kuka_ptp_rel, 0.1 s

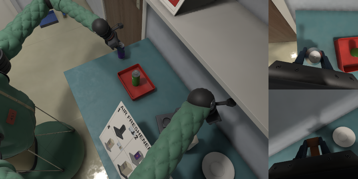R joints 117 37 -114 81 -93 61 49, 1022 -262 1020, 56 -3 -83, -5 -100 0, 37. L joints 82 65 -76 124 -113 81 56, 733 310 883, 48 -2 -88, -4 -100 0, 44. Torso joints 480. Camera 625 -468 1761, 11 47 -87, 97 -24 0

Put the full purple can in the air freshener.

R: PTP_REL {A1 0.10, A2 -0.01, A3 0.06, A4 -0.07, A5 0.11, A6 0.11, A7 -0.11}
R: GRIP(0.0)
L: PTP_REL {A1 1.19, A2 -0.03, A3 -0.29, A4 -0.08, A5 0.85, A6 0.38, A7 -0.09}
L: GRIP(33.9)
SET_torso({t1 -2.1})
